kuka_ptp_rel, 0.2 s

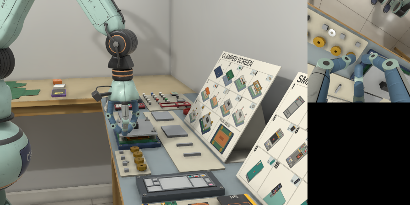R joints 21 17 122 6 34 -116, 361 -144 76, 0 1 -100, 1 100 1, 13, tips 0 -15 146, 12 7 146, -12 7 146. Torso joints 274. Base. Camera 250 -1191 410, 18 95 -24, 98 -19 -1

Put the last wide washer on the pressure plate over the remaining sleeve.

PTP_REL {A1 5.25, A2 2.08, A3 -2.73, A4 1.43, A5 0.56, A6 -24.87}
GRIP(14.1)
